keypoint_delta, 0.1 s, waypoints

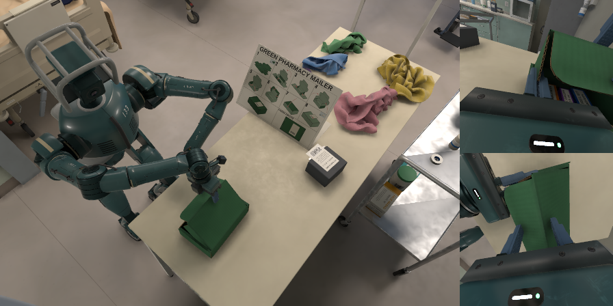R -74 1083 500, 12 99 -8, 79 -15 -60, 56. L -9 1151 550, 81 9 -58, -58 -2 -81, 2. Base. Camera 1248, 0 85 53, 100 0 0

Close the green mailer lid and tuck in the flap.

R496500504504499495497499501 L501498499492505490508506513 B500500500
